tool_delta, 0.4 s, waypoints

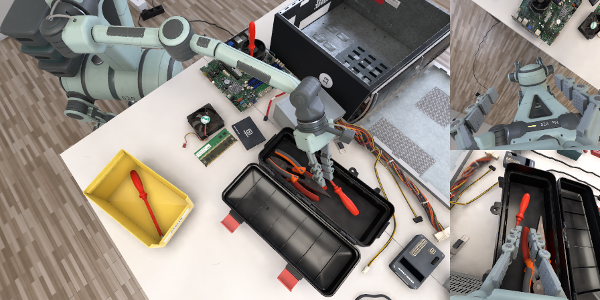R 226 671 195, 32 78 -54, -79 -10 -61, 17. L -166 437 789, 0 100 0, -9 0 -100, 116. Camera 764, -5 92 38, 100 5 0

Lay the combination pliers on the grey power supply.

R496506512500500500500 L500500500
